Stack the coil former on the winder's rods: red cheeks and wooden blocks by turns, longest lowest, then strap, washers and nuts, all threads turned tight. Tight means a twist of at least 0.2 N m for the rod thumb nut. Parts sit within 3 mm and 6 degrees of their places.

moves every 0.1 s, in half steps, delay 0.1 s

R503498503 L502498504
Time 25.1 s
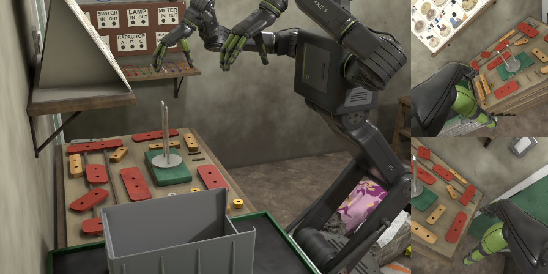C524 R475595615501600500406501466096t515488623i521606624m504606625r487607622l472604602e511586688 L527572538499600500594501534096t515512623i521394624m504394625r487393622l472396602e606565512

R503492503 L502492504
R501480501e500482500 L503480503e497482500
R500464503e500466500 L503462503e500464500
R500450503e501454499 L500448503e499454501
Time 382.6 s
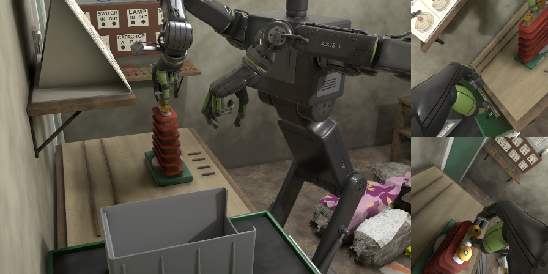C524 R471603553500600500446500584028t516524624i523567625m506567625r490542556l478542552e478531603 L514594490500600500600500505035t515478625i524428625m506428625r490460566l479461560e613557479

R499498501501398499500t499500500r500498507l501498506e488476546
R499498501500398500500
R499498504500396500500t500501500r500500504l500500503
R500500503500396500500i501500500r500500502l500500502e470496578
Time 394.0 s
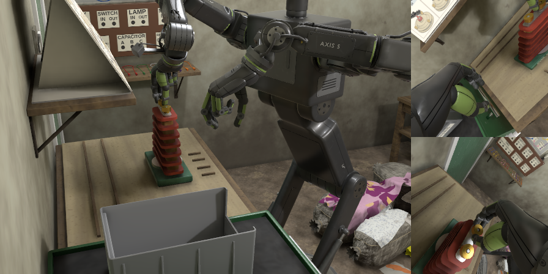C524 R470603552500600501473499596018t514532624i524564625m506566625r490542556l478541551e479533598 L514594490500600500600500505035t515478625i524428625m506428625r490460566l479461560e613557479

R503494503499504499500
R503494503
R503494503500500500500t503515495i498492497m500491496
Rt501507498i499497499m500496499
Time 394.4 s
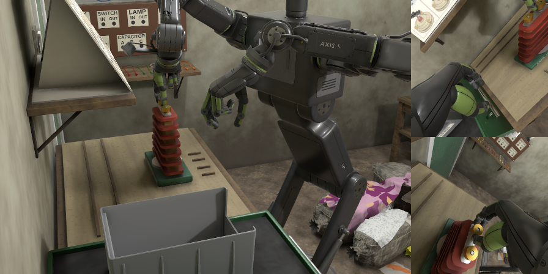C524 R471603552500600500479500598018t514532624i524564625m506566625r490543556l478541551e480534598 L514594490500600500600500505035t515478625i524428625m506428625r490460566l479461560e613557479

Rt500499500i500501500m500501500
R503494503500496500500t499497500i500502500m500503500
R502496504500488500500t499495500i500504500m500504500
R500498506499458499500m500504500
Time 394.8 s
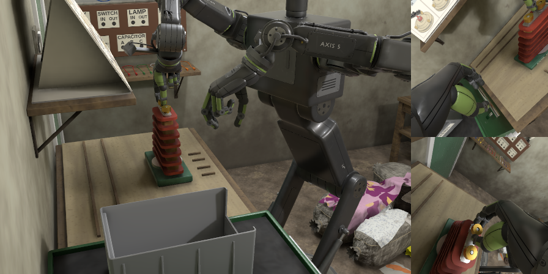C524 R471603552500600501477499597022t514530624i524567626m506568626r490543556l478541551e480533598 L514594490500600500600500505035t515478625i524428625m506428625r490460566l479461560e613557479

R500500506499422499500m500501500
R500500506500402500500t501498500r500499504l500500502e496468537
R499500507501398501500t501498501r500499503l500499503
R499498507500398500500r500498507l501498506
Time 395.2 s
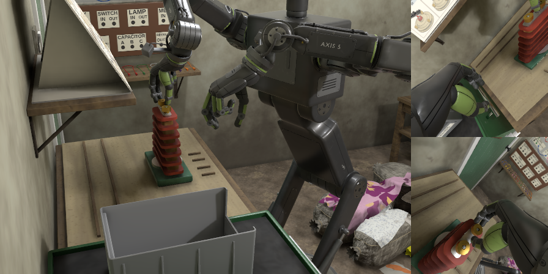C524 R471603552500600500434500575029t514526624i524570626m506570626r490542556l478541551e479529604 L514594490500600500600500505035t515478625i524428625m506428625r490460566l479461560e613557479

R500498506501398499500r500499504
R499498504501398499500t500499500l500500503e471492574
R499500504500398500500r500500502l500500502
R499498507500398500500r500500502l500500502
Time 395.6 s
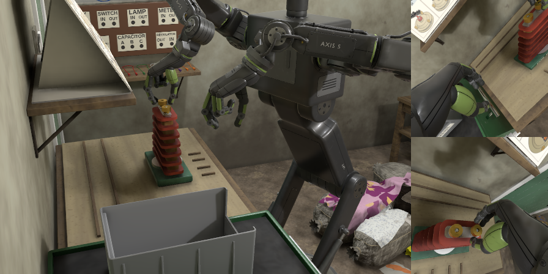C524 R471603553500600500400500498030t514524625i524570626m506570626r490541562l478540557e472526623 L514594490500600500600500505035t515478625i524428625m506428625r490460566l479461560e613557479

R499498507501398499500r500500502e462526595
R499500504501398499500t501500500r500500502
R499500504500398500500
R499498504500406500500e474544574
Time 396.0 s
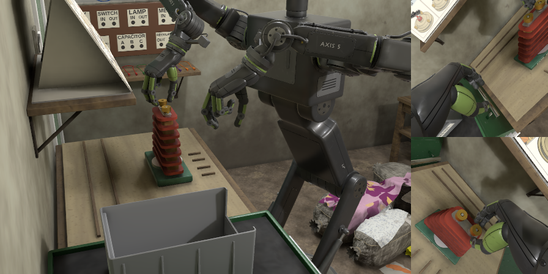C524 R471603553500600501423501436031t515524625i524570626m506570626r490541565l478540559e466530638 L514594490500600500600500505035t515478625i524428625m506428625r490460566l479461560e613557479

R499498504501418499500
R499498501501424499500
R499500501499424499500
R499498501499424499500e474572511
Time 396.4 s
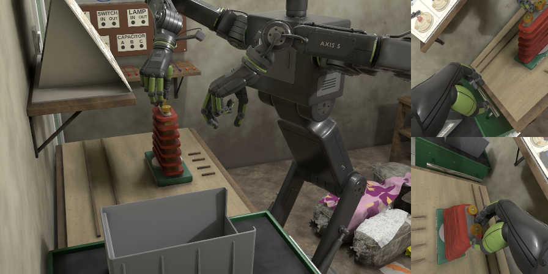C524 R470603553500600501476501403031t515524625i524570626m506570626r490541566l478540559e461539650 L514594490500600500600500505035t515478625i524428625m506428625r490460566l479461560e613557479

R500498503500424500500e470590494
R500500503500416500500e472600475
R500500503500416500500
R503498503500446500500
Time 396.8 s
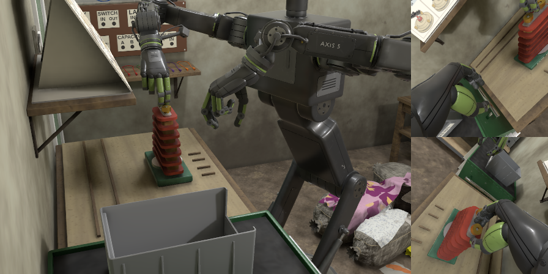C524 R470603553500600500533500406031t515524625i524570626m506570626r490541566l478540559e455557650 L514594490500600500600500505035t515478625i524428625m506428625r490460566l479461560e613557479

hold
hold
R502498504500500500500
hold
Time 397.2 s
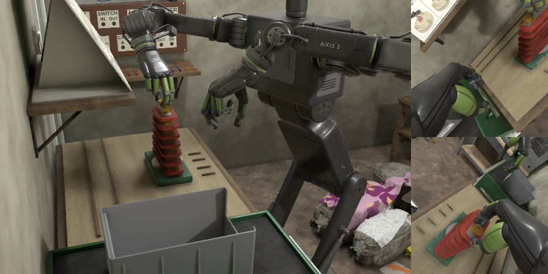C524 R470603553500600500554500416031t515524625i524570626m506570626r490541566l478540559e454561646 L514594490500600500600500505035t515478625i524428625m506428625r490460566l479461560e613557479

hold
Rt500506500i500494500m500494500
hold
Rt500506500i500494500m500494500
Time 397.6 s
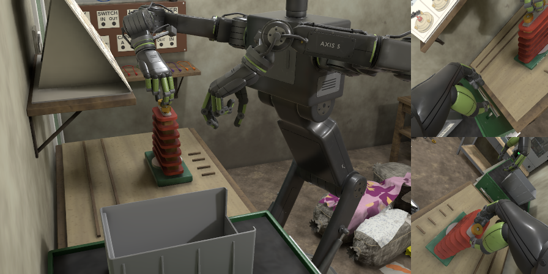C524 R470603553500600500554500416026t515526625i524567626m506567626r490541566l478540559e454561646 L514594490500600500600500505035t515478625i524428625m506428625r490460566l479461560e613557479

Rt500501499i499498499m500498499
Rt500505498i499496499m500496498
Rt501513496i499493498m500493497r500500497l501500498
Rt502520494i498489497m499489496
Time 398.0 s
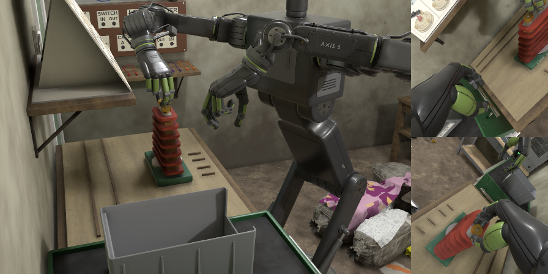C524 R470603553500600500554500416020t515531624i524565626m506565626r490541565l479540559e454561646 L514594490500600500600500505035t515478625i524428625m506428625r490460566l479461560e613557479

Rr500500497l501500497
R500498503500508500500t501518494i498488496m500489495r500500497
R500498503500540500500t500511497i499491498m500492497l500500498
R499498504499572501500r500500497l500500498
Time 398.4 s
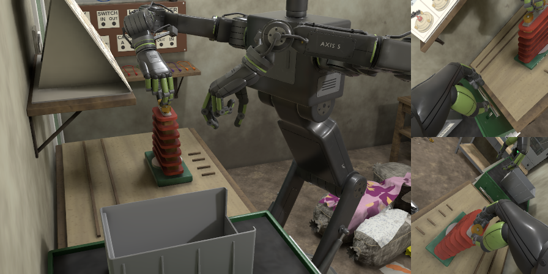C524 R470603553500600501549500413018t515532624i524564625m506565625r490541562l479540556e454561647 L514594490500600500600500505035t515478625i524428625m506428625r490460566l479461560e613557479

R499498504499584501500t501512496r500500497l500500498e511456526
R497498503499586501500t501515495i498490497m500491497l500501498
R497498503499586501500t502517494i498489496m500490496r500501497l500501498
R497498503499586501500t502518494i498488496m500489496l500501498e513452477
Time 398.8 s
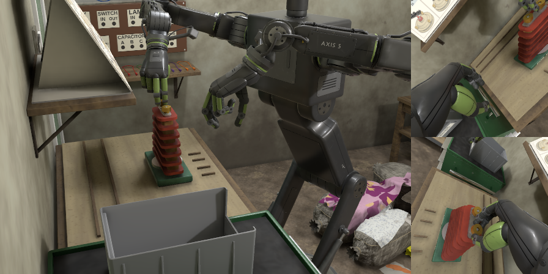C524 R471603553500600500483500401018t515532624i524564626m506564625r490541558l479541553e457551652 L514594490500600500600500505035t515478625i524428625m506428625r490460566l479461560e613557479

R497498503499588501500l500501498
R499496501500594503500m500490496r499501499e514452437
R499498501500602503500
R497496500499604501500e523458405
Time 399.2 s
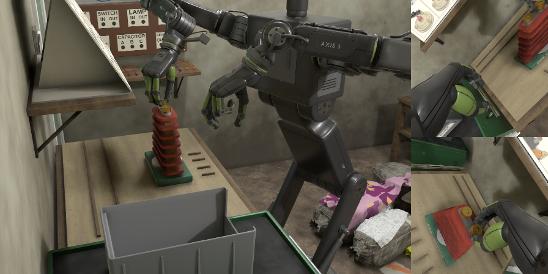C524 R471603553500600501431501427017t516531624i524564625m506564625r490542556l478541551e459543644 L514594490500600500600500505035t515478625i524428625m506428625r490460566l479461560e613557479

R497496500499606501500
R499496501499606501500e533474401
R499496501499606501500t502520493i498492497m499492497r500501499
R499496501500606500500e544480410
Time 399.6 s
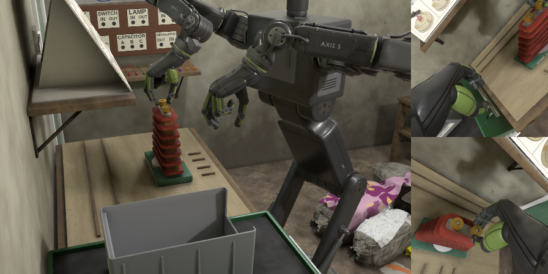C524 R471603553500600500400500496017t514530624i524562625m507563625r490542556l478542551e464536624 L514594490500600500600500505035t515478625i524428625m506428625r490460566l479461560e613557479

R500496500500606500500e547482418
R501496501501604501500e543492428
R501496501500604500500e539500436
R501498501500606500500e540498444
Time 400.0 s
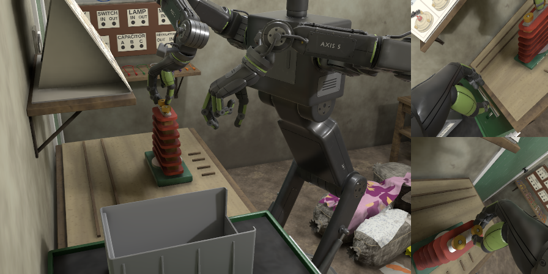C524 R471603552500600500433500575017t513531624i524563625m506564626r490543556l478542551e475534604 L514594490500600500600500505035t515478625i524428625m506428625r490460566l479461560e613557479

R500496500499602501500e529506453
R501496499497570500500
R501496501499528499500
Rt505518494i498489497m500489495
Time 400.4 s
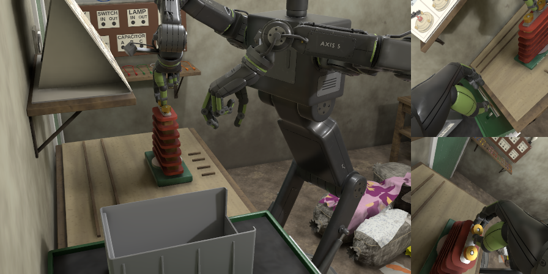C524 R470603552499600500478499598017t513532623i524564625m506565626r490543556l478542551e478535598 L514594490500600500600500505035t515478625i524428625m506428625r490460566l479461560e613557479

Rt505516495i498490497
Rt505512497i499493498m500492497
R501496501t504514496i499491497m500491496
Rt502509498i499495499m500495498
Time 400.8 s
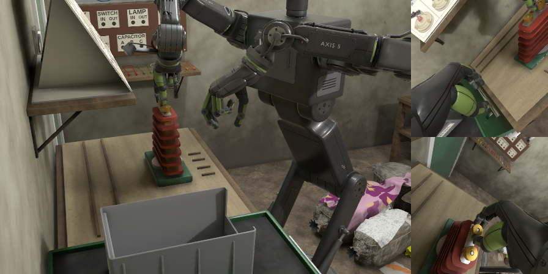C524 R471603552500600501478499598018t515531624i524564626m506565626r490543556l478542551e478535598 L514594490500600500600500505035t515478625i524428625m506428625r490460566l479461560e613557479

Rt500502500i499499500m500499500
Rt499498500i499502500m500502500
R501498501500494500500t500496500i500503500m500503500
R501498501500474500500t500495499i500504499m500504499
R502498504499438499500
R499500507499410499500t500498500i500502500e497472533
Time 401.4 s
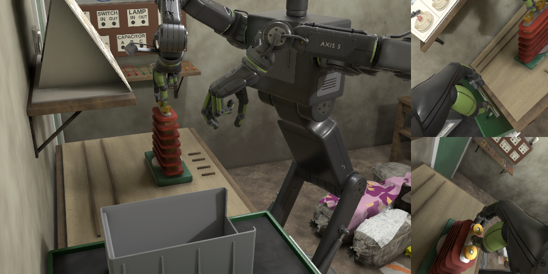C524 R471603552500600501470499595025t514528624i524568626m506569626r490543556l478542551e479534599 L514594490500600500600500505035t515478625i524428625m506428625r490460566l479461560e613557479

R500500508500400500500r500499501l500499501 L500496506500500500500
R500500508503398500500t501499501r500497503l501498503
R500498506501398499500t501499501r500498506l501498505
R497498506501398499500t501498500m501500500r500499504e473488572
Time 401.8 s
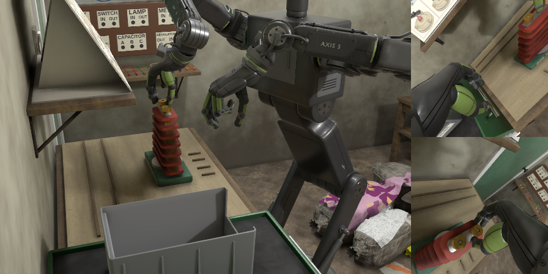C524 R471603552500600500410500544030t514525624i524570626m506570625r490540558l478540553e475528612 L514594490500600500600500505035t515478625i524428625m506428625r490460566l479461560e613557479

R497498506500398500500t500499500r500500503
R500498506500398500500r500501504l500500502e463506588
R500498506501398499500
R499500504501396499500l500500502e464532594
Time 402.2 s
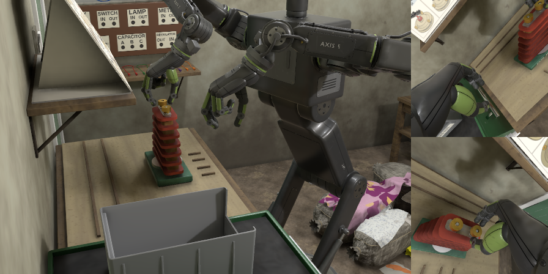C524 R470603553500600500402500479031t515524624i524570626m507570625r490540562l479539556e469528625 L514594490500600500600500505035t515478625i524428625m506428625r490460566l479461560e613557479

R499500504501398499500r500500502l500500502
R499500504500402500500
R499500504499410499500r500499501e479542565
R499500504500418497500l501500501
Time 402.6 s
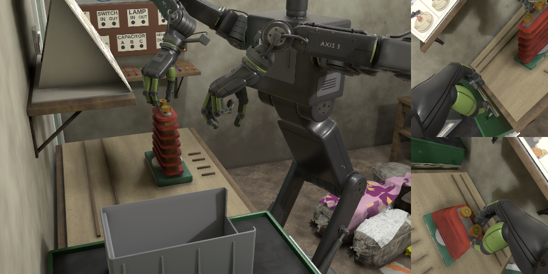C524 R470603553499600501443500418031t515524624i524570626m507570625r490541565l478539559e462536645 L514594490500600500600500505035t515478625i524428625m506428625r490460566l479461560e613557479

R497498503501422499500
R499498501500422500500e475568515 L501500501
R501498501499422499500e470592500
R500500503501416499500e471606479
